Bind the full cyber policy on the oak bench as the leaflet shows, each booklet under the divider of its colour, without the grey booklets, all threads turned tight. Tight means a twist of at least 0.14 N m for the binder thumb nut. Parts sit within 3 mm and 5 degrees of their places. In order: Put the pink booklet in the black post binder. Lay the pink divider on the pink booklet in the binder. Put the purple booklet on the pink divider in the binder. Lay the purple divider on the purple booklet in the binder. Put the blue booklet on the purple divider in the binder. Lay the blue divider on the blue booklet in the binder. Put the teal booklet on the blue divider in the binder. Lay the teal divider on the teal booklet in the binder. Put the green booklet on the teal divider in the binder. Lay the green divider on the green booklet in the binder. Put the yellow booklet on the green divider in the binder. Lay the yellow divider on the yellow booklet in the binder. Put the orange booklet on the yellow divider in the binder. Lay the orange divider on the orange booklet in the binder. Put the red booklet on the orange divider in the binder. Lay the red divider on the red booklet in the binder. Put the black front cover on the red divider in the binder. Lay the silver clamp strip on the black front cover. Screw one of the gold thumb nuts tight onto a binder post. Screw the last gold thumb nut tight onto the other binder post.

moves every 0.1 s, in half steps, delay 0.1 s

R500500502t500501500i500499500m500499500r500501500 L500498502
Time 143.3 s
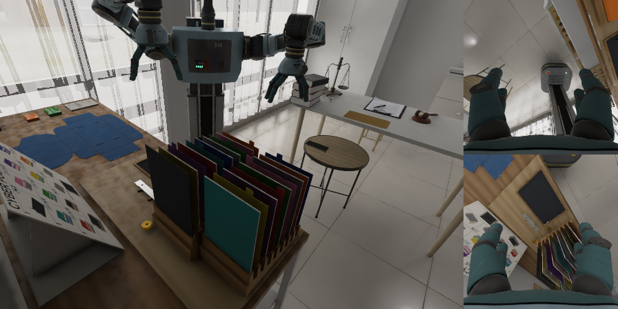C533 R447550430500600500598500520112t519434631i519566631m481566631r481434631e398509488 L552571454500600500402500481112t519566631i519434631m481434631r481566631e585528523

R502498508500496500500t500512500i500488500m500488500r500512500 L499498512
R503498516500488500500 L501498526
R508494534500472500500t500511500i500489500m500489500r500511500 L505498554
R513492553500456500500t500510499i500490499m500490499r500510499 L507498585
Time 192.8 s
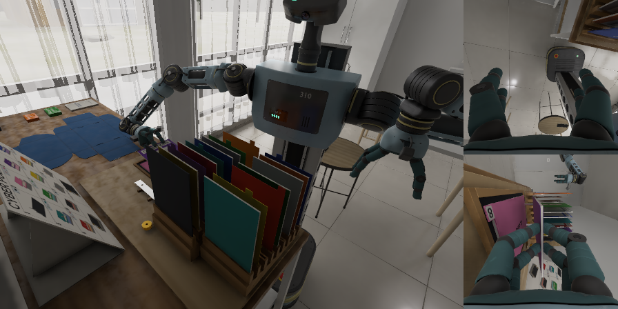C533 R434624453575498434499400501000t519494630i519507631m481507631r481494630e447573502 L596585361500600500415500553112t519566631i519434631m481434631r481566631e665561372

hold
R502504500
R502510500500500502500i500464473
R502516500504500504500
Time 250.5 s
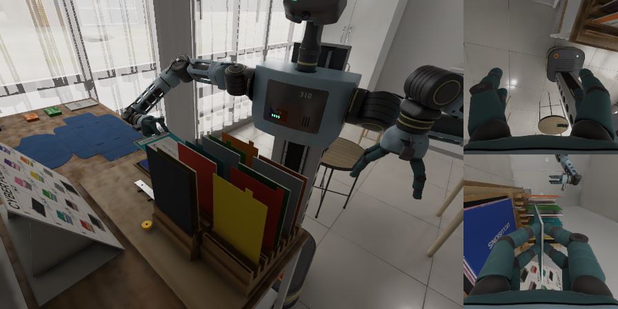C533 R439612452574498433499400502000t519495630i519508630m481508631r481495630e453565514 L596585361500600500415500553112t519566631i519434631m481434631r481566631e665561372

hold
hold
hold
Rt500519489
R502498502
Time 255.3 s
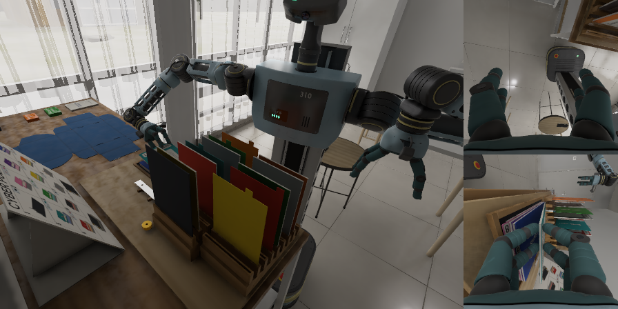C533 R439628457572527436520404482003t519491630i519510631m481511631r481491630e453565513 L596585361500600500415500553112t519566631i519434631m481434631r481566631e665561372

R502500498532500536500
R494500506528502532500
R485498515521502525500
R473496527513500515500t500501499
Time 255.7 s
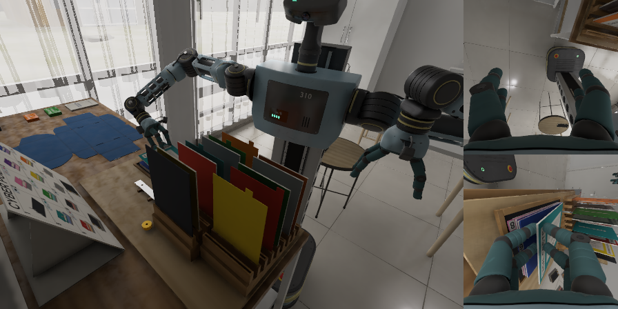C533 R438629457563552443539415465004t519490630i519511631m481511631r481490630e459561521 L596585361500600500415500553112t519566631i519434631m481434631r481566631e665561372

R464490534
R469472524502496506500e500506502
R484450505499490510500t500499501r500499500
R507430474499480518500t500497501i500501500r500498500
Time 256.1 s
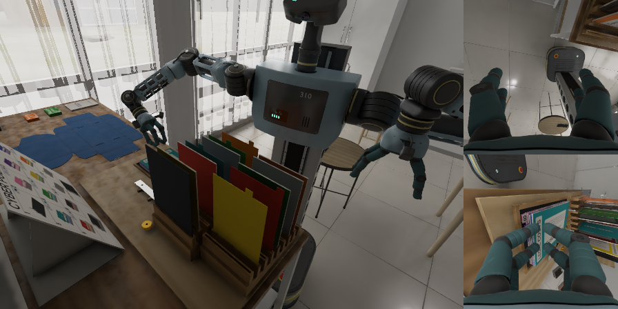C533 R432626462561558446544419462003t519492629i519511631m481511631r481490630e460560522 L596585361500600500415500553112t519566631i519434631m481434631r481566631e665561372

R529420447499470526500t500497501m500501500
R542416426498462532500t500498501r500498501
R547416416496458534500
R549418415496458534500
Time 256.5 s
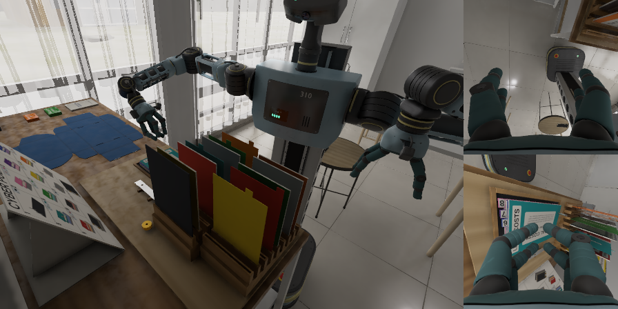C533 R437612453560568457563427472007t519488631i519511631m481512631r481488631e462559524 L596585361500600500415500553112t519566631i519434631m481434631r481566631e665560372

R549420415496458536500
R549420415496458536500
R549420415496456536500
R549420415496456536500
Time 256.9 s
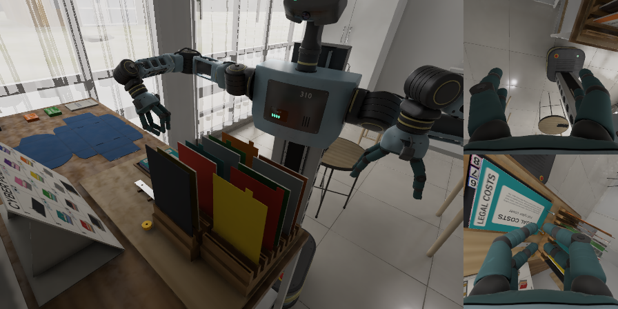C533 R445599438552580471582444492007t519488631i519511631m481512631r481488631e457559519 L596585361500600500415500553112t519566631i519434631m481434631r481566631e665560372

R551420415496458536500
R551420415496458536500
R551420417496458536500
R551422417496456536500e459488372
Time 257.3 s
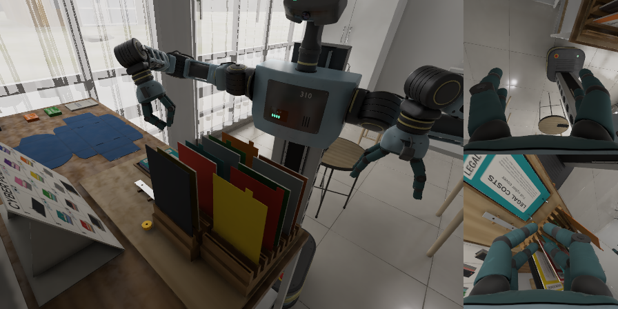C533 R452585422539590482592464516007t519488631i519511631m481512631r481488631e448561505 L596585361500600500415500553112t519566631i519434631m481434631r481566631e665560372

R551422415496456536500
R553424415498458536500
R557428415498458536500e497446368
R567446411496458538500e512428380
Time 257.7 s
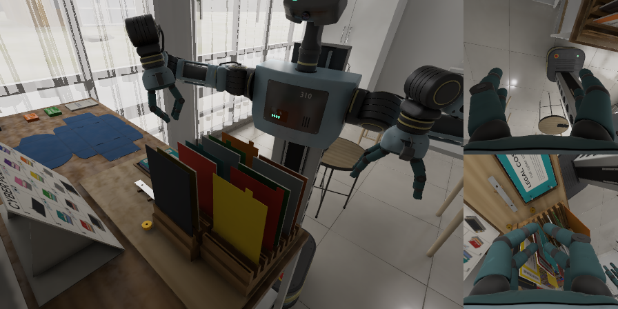C533 R461571407522597489590484541007t519488631i519511631m481512631r481488631e441558481 L596585361500600500415500553112t519566631i519434631m481434631r481566631e665561372

R575464408496456538500e526418395
R585486404496458536500e537416402
R589506405496460534500e547420408
R583528416496466528500e544444418
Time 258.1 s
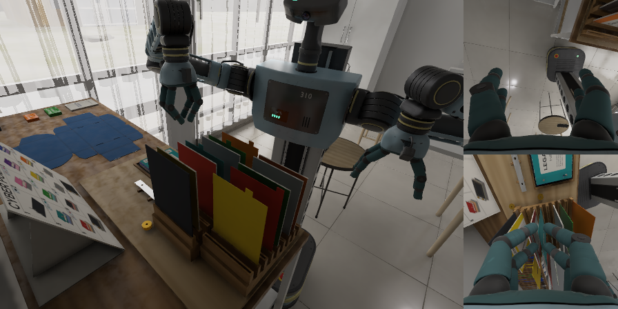C533 R474565391502600492577504563007t519488631i519512631m481512631r481488631e445545461 L596585361500600500415500553112t519566631i519434631m481434631r481566631e665561372

R570544432497476522500
R549556455497486512500
R529560474
R513554491
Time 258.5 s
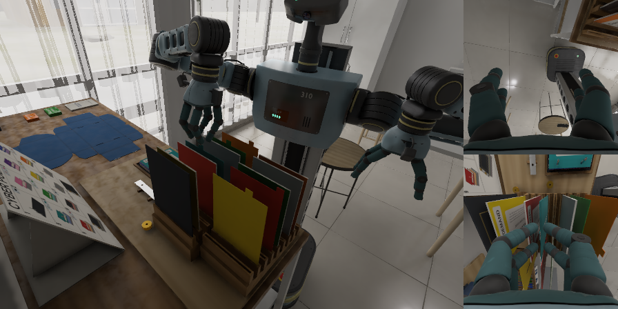C533 R485573379490599490567514573007t519488631i519512631m481512631r481488631e452538448 L596586361500600500415500553112t519566631i519434631m481434631r481566631e665561372

R502544498
R500530502
R500520502
hold
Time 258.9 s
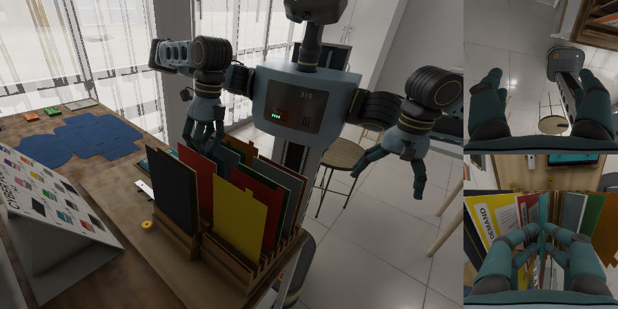C533 R486580377491599490566514574007t519488631i519512631m481512631r481488631e451541446 L596585361500600500415500553112t519566631i519434631m481434631r481566631e665561372

hold
hold
hold
hold
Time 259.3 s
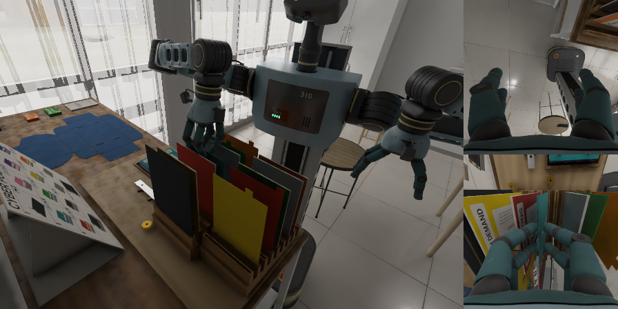C533 R486581377491599490566514574007t519488631i519512631m481512631r481488631e451541446 L596585361500600500415500553112t519566631i519434631m481434631r481566631e665561372

hold
R498500506
hold
hold
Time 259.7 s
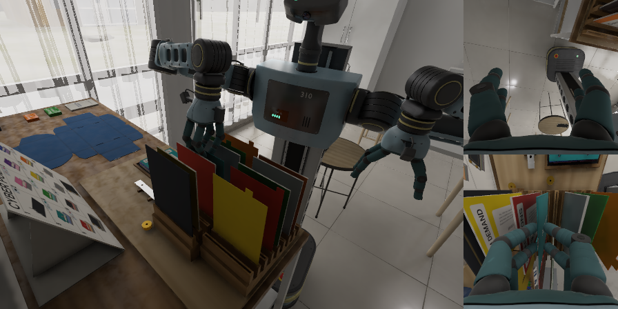C533 R486581378491599490566514574007t519488631i519512631m481512631r481488631e451541447 L596586361500600500415500553112t519566631i519434631m481434631r481566631e665561372

hold
R500500502
hold
Rt500505500i500496500m500495500r500506500
hold
Rt500505500i500496500m500495500
Rt500504500i500496500m500495500r500505500
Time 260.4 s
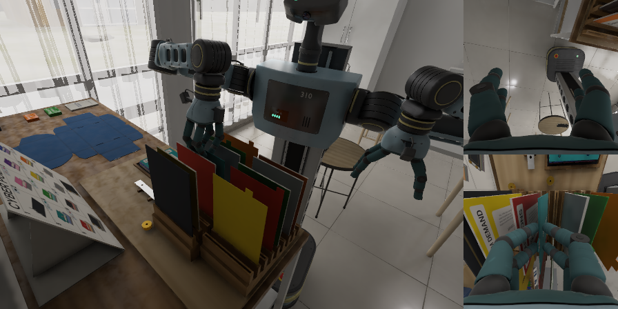C533 R486581378491599490566514574001t519492631i519509631m481510631r481491631e450542447 L596585361500600500415500553112t519566631i519434631m481434631r481566631e665561372

Rt500501499i500499499m500498499r500502499
Rt500510495i500486493m500485492r500515492
Rt500518489i500474483m500473482r500527482
Rt500523485i500466476m500466475r500534474
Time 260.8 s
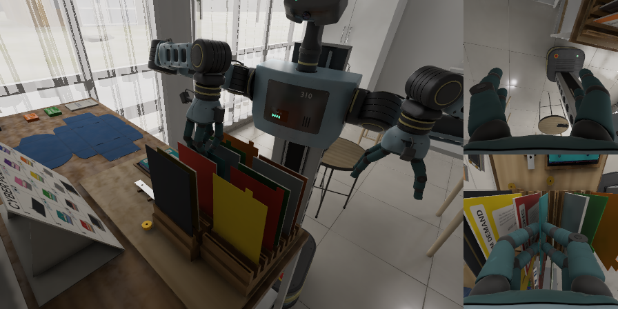C533 R486581378491599490566514574000t519494631i519508631m481508631r481494631e450542447 L596585361500600500415500553112t519566631i519434631m481434631r481566631e665561372

Ri500468477m500467476r500533475
R500488502
R500476502502500498500t500521487
R498454504504500494500
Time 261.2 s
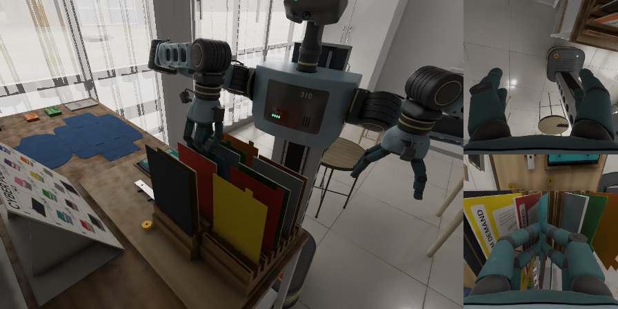C533 R486580378491599490566513574000t519495630i519506630m481506630r481495630e450541447 L596585361500600500415500553112t519566631i519434631m481434631r481566631e665561372

R494438508506500492500
R479434521503500488500
R460440538497500484500
R433452560487500479500
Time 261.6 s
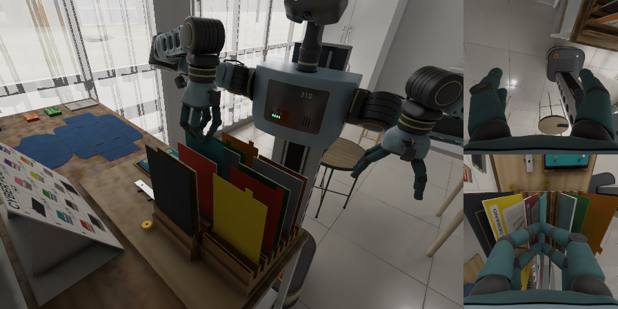C533 R484570379497600492567508574000t519495630i519506630m481506630r481495630e451539447 L596586361500600500415500553112t519566631i519434631m481434631r481566631e665561372

R414462579481500475500
R401472591477500473500
R399474593477500473500
R401476591477500473500
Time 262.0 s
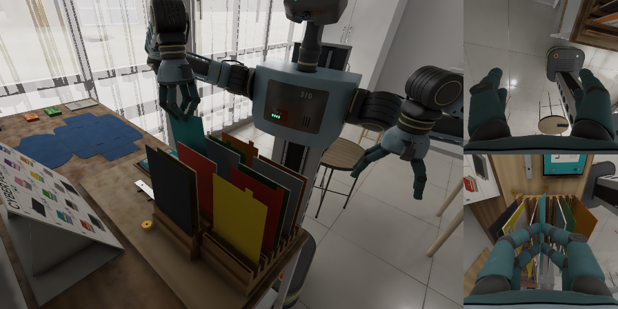C533 R469564393512597481568506573000t519495630i519506630m481506630r481495630e444544465 L596585361500600500415500553112t519566631i519434631m481434631r481566631e665561372

R407480587479502473500
R422494576486506471500
R438508565494510468500
R457524550502516466500
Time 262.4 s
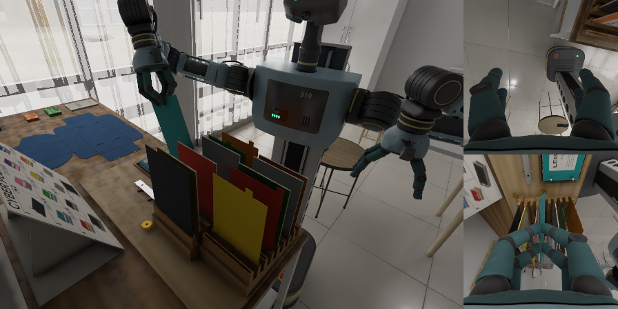C533 R454561407528591469570503571000t519495630i519506630m481506630r481495630e443552486 L596585361500600500415500553112t519566631i519434631m481434631r481566631e665561372

R472534541508518464500
R480542535510520462500
R482544533512520461500
R482544533512522461500
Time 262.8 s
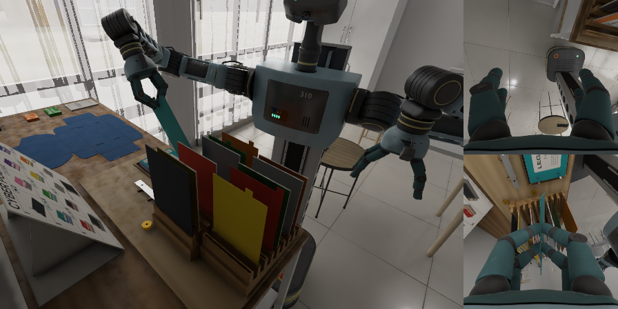C533 R449567414544584468576484563000t519495630i519506630m481506630r481495630e444557495 L596585361500600500415500553112t519566631i519434631m481434631r481566631e665561372

R482544533512522461500
R484544533512522461500
R484544533510522460500
R484544533510520460500
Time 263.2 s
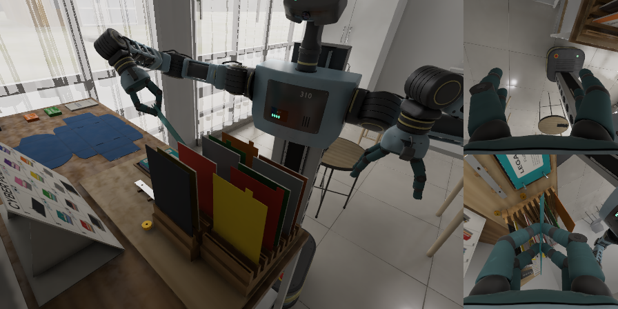C533 R446575419559573467577461550000t519495630i519506630m481506630r481495630e446560501 L596585361500600500415500553112t519566631i519434631m481434631r481566631e665561372

R484544533512520463500
R484544533512520463500
R484544533512522463500
R484544535512522461500
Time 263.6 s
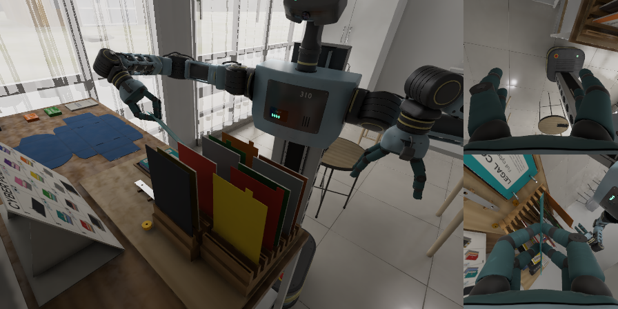C533 R444583425571560463570440538000t519495630i519506630m481506630r481495630e448562506 L596585361500600500415500553112t519566631i519434631m481434631r481566631e665561372

R484544535512522461500
R486544535510520460500
R486544533510520462500
R486544533510520462500
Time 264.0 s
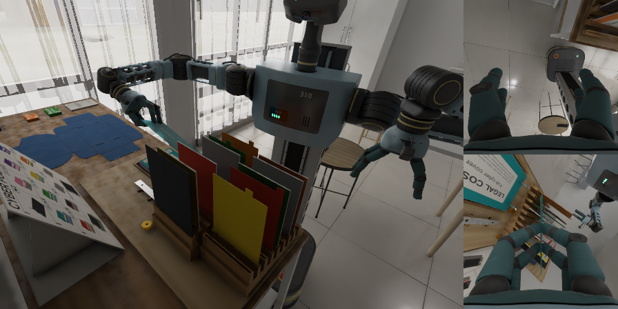C533 R441590431578544456557422525000t519495630i519506630m481506630r481495630e450563510 L596585361500600500415500553112t519566631i519434631m481434631r481566631e665561372

R486544533512520463500
R486546535512522461500
R486546535512522461500
R486544533512522461500
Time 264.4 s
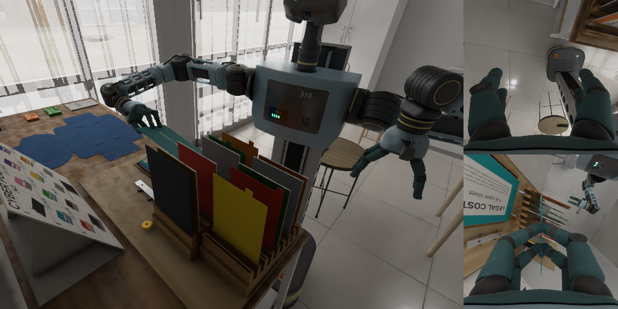C533 R438598436581528448539409512000t519495630i519506630m481506630r481495630e451564511 L596585361500600500415500553112t519566631i519434631m481434631r481566631e665561372

R486544533510520462500
R488544533510520462500
R488546533510520464500
R490546528510518468500
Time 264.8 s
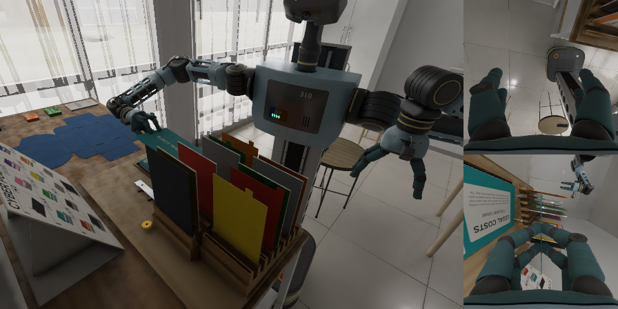C533 R435606442578512439517402503000t519495630i519506630m481506630r481495630e451565511 L596585361500600500415500553112t519566631i519434631m481434631r481566631e665561372

R493542522507514474500
R497534514505508484500
R500524508
R502512502
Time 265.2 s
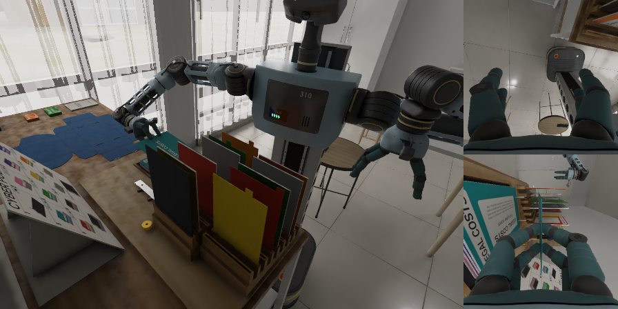C533 R434613445575503433503400498000t519495630i519506630m481506630r481495630e450567509 L596585361500600500415500553112t519566631i519434631m481434631r481566631e665561372

hold
hold
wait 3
R504498500
hold
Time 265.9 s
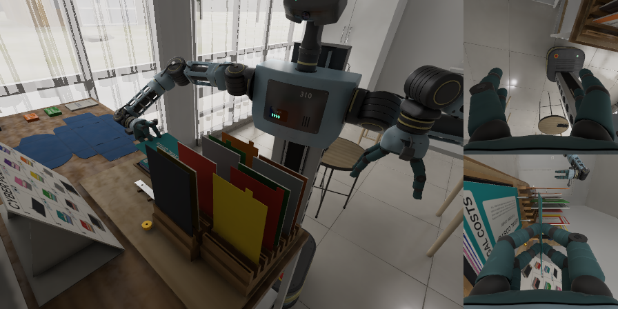C533 R434614445575504433503400498000t519495630i519506630m481506630r481495630e449567508 L596585361500600500415500553112t519566631i519434631m481434631r481566631e665561372

R504498500
hold
hold
R502502506t500520489i500468477m500467476
R501504514502502500500
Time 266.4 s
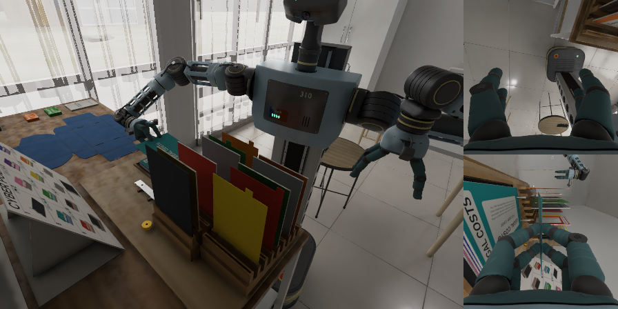C533 R434614445575504433503400498000t519495630i519506630m481506630r481495630e449567508 L596585361500600500415500553112t519566631i519434631m481434631r481566631e665561372

R499508524504502502500
R496512528504502504500
R496512528504500504500
R499510522
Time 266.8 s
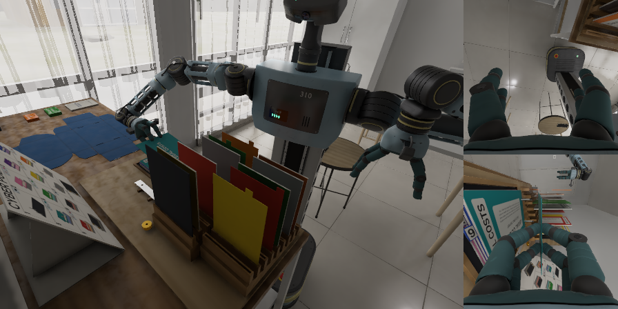C533 R433616449574506433504400496000t519495630i519506630m481506630r481495630e450567509 L596585361500600500415500553112t519566631i519434631m481434631r481566631e665561372

R499506514502500502500
R502508506
R502528502
R502550500
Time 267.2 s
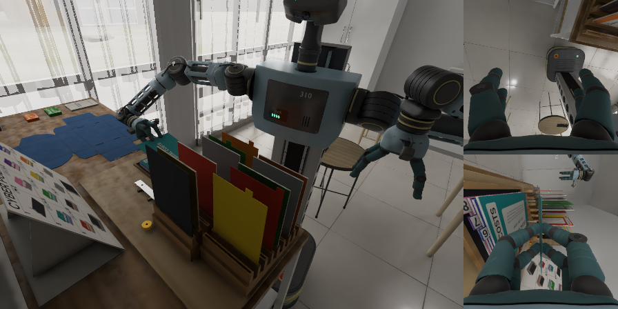C533 R433618451574508433505400495000t519495630i519506630m481506630r481495630e450567509 L596585361500600500415500553112t519566631i519434631m481434631r481566631e665561372

R502544500
R502526500
hold
R504500502
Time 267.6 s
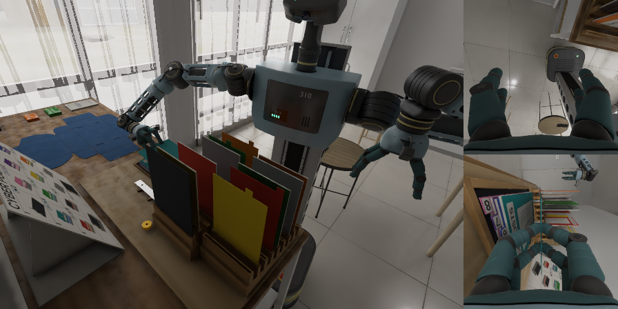C533 R433624451574507433505400495000t519495630i519506630m481506630r481495630e448570504 L596585361500600500415500553112t519566631i519434631m481434631r481566631e665561372

hold
hold
R502504500
R502510500
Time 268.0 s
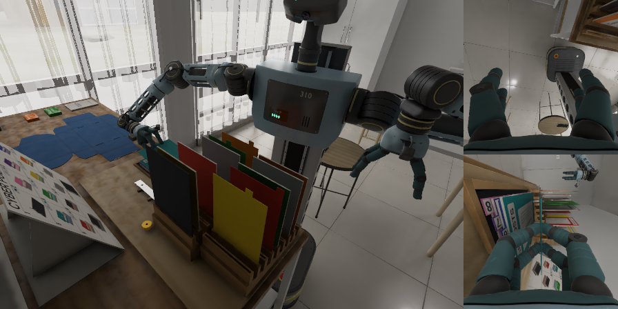C533 R433624451574508433505400494000t519495630i519506630m481506630r481495630e448570505 L596585361500600500415500553112t519566631i519434631m481434631r481566631e665561372

R502512500502500502500
R502510500504500504500
R502506500
hold
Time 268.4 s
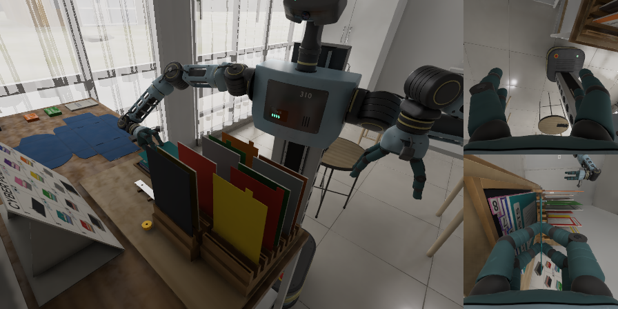C533 R433627451574509433506400493000t519495630i519506630m481506630r481495630e448571504 L596585361500600500415500553112t519566631i519434631m481434631r481566631e665561372

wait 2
Rt500510495i500482490m500482490r500518490
Rt500499500i500500501m500500499r500501500
Rt500498500i500502500m500502500r500498500
Rt500497500i500504500m500503500r500496500
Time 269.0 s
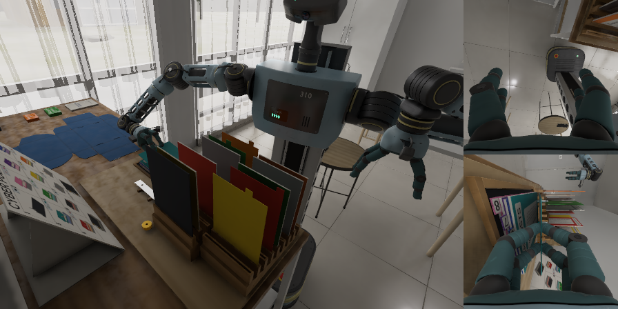C533 R433627451574510433507401493000t519494630i519507630m481507630r481494631e448571504 L596585361500600500415500553112t519566631i519434631m481434631r481566631e665561372

hold
Rt500498500
Ri500499500
hold
R502500502502500502500
